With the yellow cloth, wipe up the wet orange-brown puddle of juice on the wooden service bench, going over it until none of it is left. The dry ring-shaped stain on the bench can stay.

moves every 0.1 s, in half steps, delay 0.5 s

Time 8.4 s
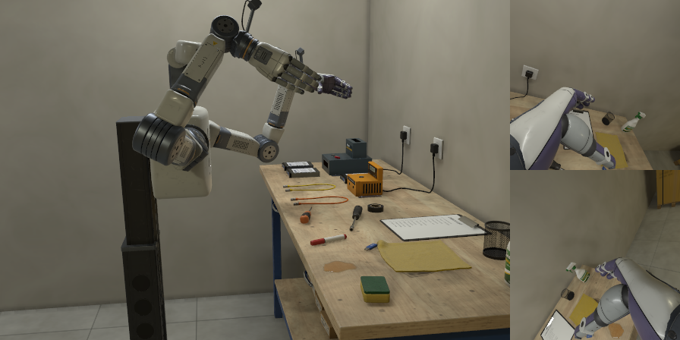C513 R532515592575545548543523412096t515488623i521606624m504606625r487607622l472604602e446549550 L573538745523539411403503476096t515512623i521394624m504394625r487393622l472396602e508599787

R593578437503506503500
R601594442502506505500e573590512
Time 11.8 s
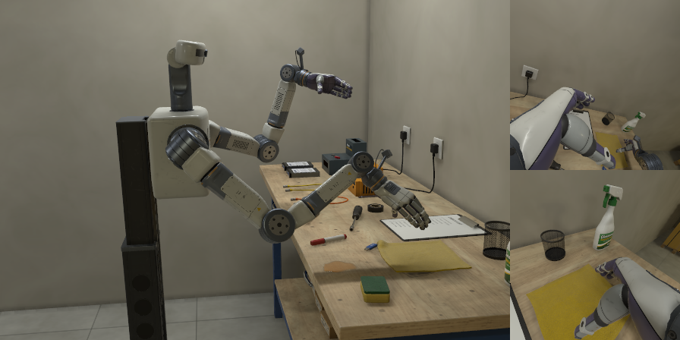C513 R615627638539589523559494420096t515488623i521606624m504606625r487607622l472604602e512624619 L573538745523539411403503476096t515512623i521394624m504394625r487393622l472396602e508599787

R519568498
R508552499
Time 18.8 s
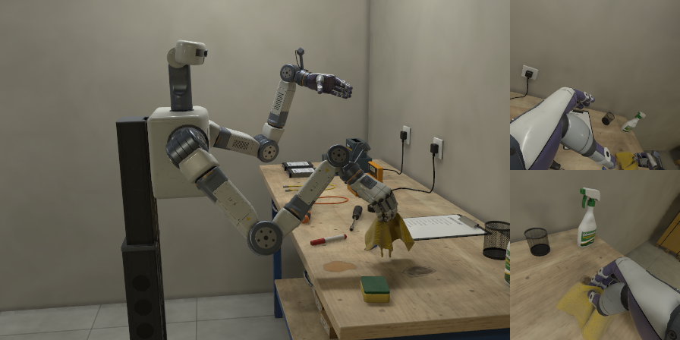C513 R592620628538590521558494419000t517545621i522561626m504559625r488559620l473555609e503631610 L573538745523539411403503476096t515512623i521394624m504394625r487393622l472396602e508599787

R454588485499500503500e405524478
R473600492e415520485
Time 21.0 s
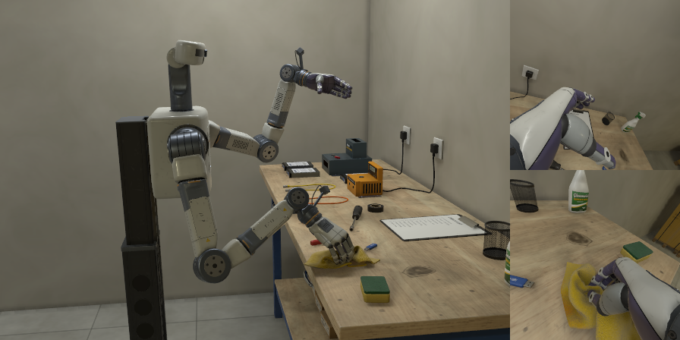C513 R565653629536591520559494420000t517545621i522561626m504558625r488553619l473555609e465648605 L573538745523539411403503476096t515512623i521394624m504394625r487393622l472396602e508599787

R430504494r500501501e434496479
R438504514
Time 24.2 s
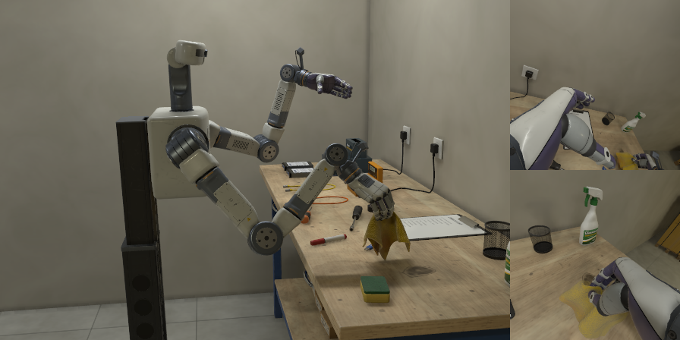C513 R596620632537590522559495420000t516545621i519561626m504558625r488553620l473555609e503632613 L573538745523539411403503476096t515512623i521394624m504394625r487393622l472396602e508599787

R514502502
hold
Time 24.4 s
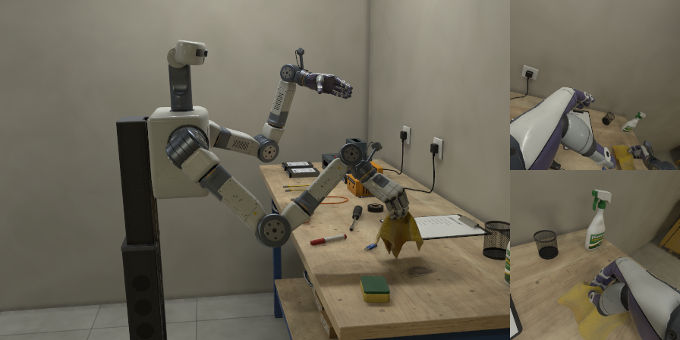C513 R607621634538590522559495420000t516545621i519561626m504558625r488553620l473555609e509627617 L573538745523539411403503476096t515512623i521394624m504394625r487393622l472396602e508598787

hold
hold
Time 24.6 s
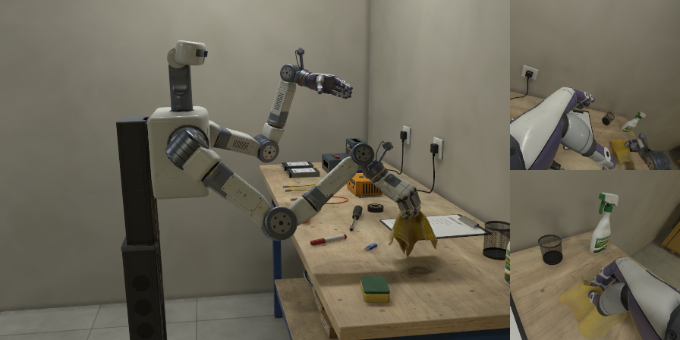C513 R617621636538590523559495419000t516545621i519561626m504558625r488553620l473555609e515621620 L573538745523539411403503476096t515512623i521394624m504394625r487393622l472396602e508599787

hold
hold
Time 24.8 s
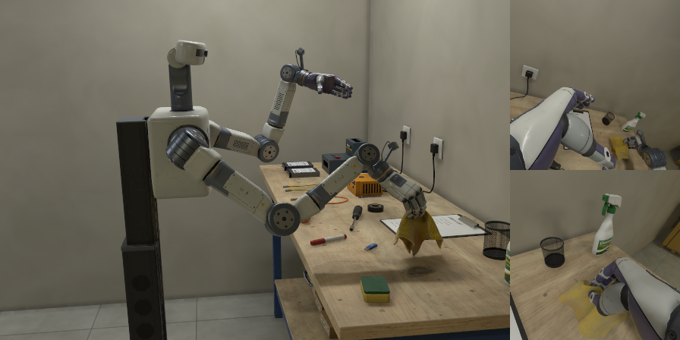C513 R619621636539589522559495419000t516545621i519561626m504558625r488553620l473555609e516620621 L573538745523539411403503476096t515512623i521394624m504394625r487393622l472396602e508598787

hold
hold
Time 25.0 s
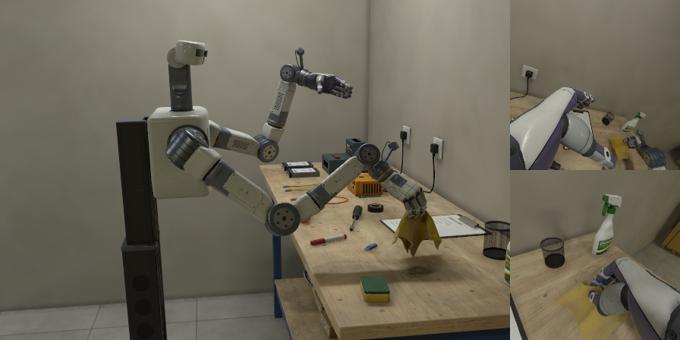C513 R619621636539589522559495419000t516545621i519561626m504558625r488553620l473555609e516620621 L573538745523539411403503476096t515512623i521394624m504394625r487393622l472396602e508599787

hold
hold
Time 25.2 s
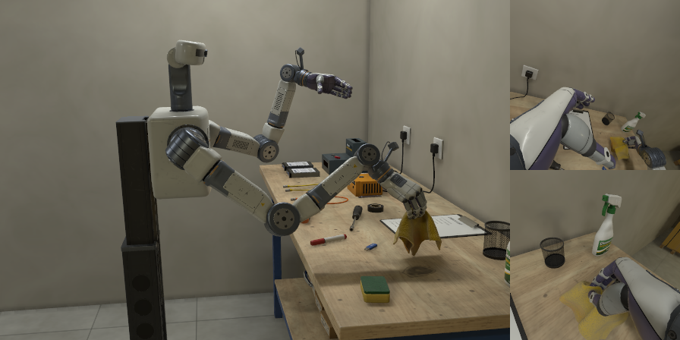C513 R619621636539589522559495419000t516545621i519561626m504558625r488553620l473555609e516620621 L573538745523539411403503476096t515512623i521394624m504394625r487393622l472396602e508599787

hold
hold
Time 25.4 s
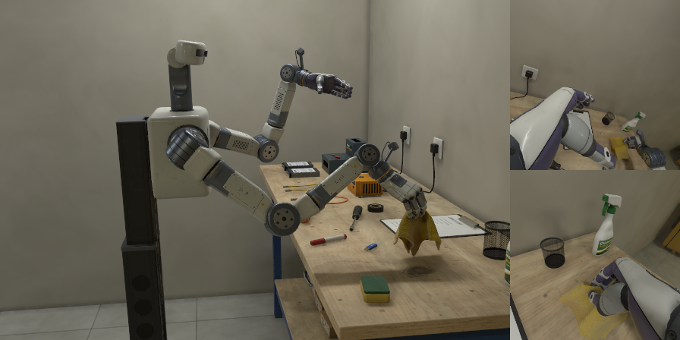C513 R619621636539589522559495419000t516545621i519561626m504558625r488553620l473555609e516620621 L573538745523539411403503476096t515512623i521394624m504394625r487393622l472396602e508599787

hold
hold
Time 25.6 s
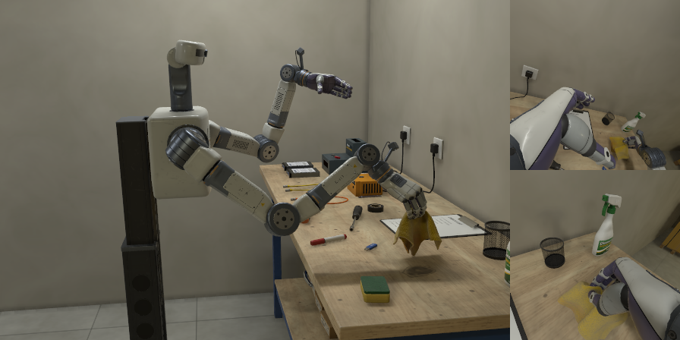C513 R619621636539589522559495419000t516545621i519561626m504558625r488553620l473555609e516620621 L573538745523539411403503476096t515512623i521394624m504394625r487393622l472396602e508599787

hold
hold
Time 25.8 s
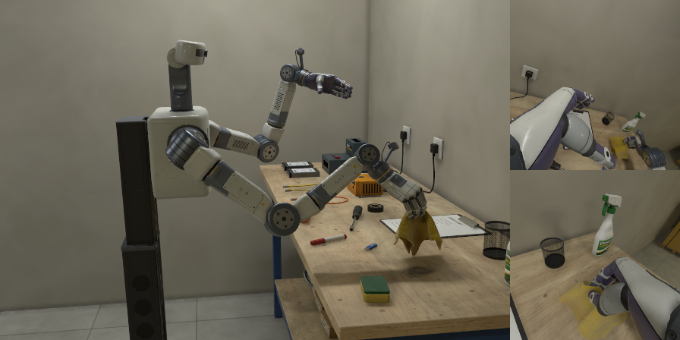C513 R619621636539589522559495419000t516545621i519561626m504558625r488553620l473555609e516620621 L573538745523539411403503476096t515512623i521394624m504394625r487393622l472396602e508599787

hold
hold
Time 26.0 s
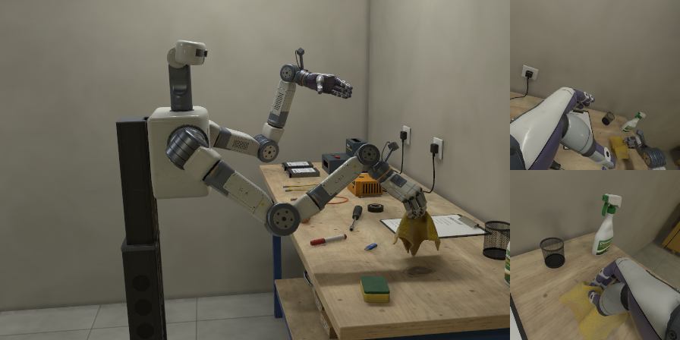C513 R619621636539589522559495419000t516545621i519561626m504558625r488553620l473555609e516620621 L573538745523539411403503476096t515512623i521394624m504394625r487393622l472396602e508599787

hold
hold
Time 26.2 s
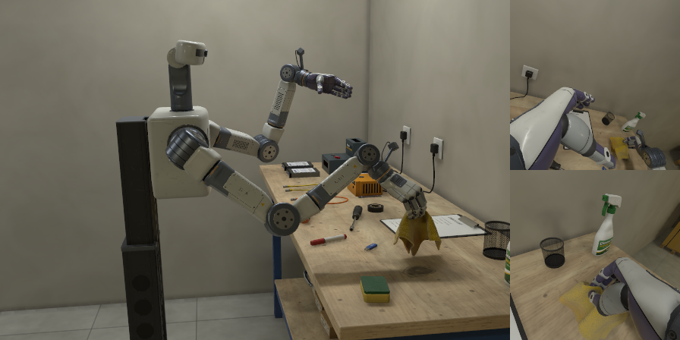C513 R619621636539589522559495419000t516545621i519561626m504558625r488553620l473555609e516620621 L573538745523539411403503476096t515512623i521394624m504394625r487393622l472396602e508599787

hold
hold
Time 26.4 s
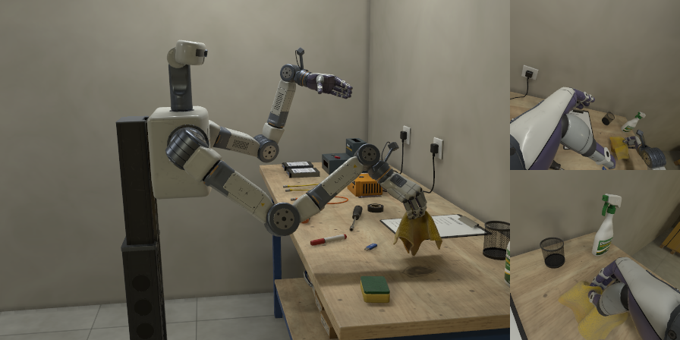C513 R619621636539589522559495419000t516545621i519561626m504558625r488553620l473555609e516620621 L573538745523539411403503476096t515512623i521394624m504394625r487393622l472396602e508599787

hold
hold
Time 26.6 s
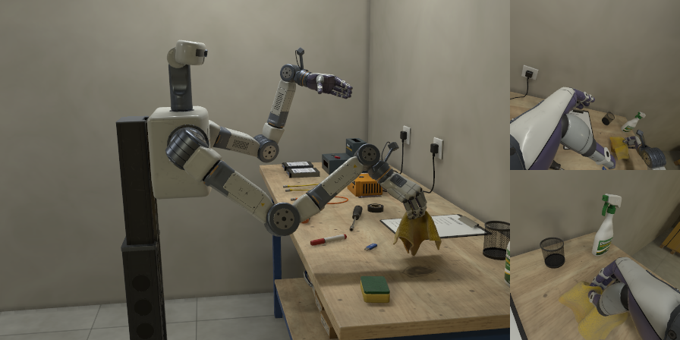C513 R619621636539589522559495419000t516545621i519561626m504558625r488553620l473555609e516620621 L573538745523539411403503476096t515512623i521394624m504394625r487393622l472396602e508599787

hold
hold
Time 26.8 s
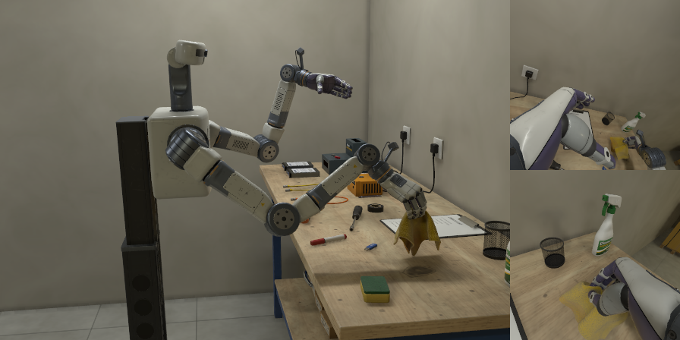C513 R619621636539589522559495419000t516545621i519561626m504558625r488553620l473555609e516620621 L573538745523539411403503476096t515512623i521394624m504394625r487393622l472396602e508599787

hold
hold
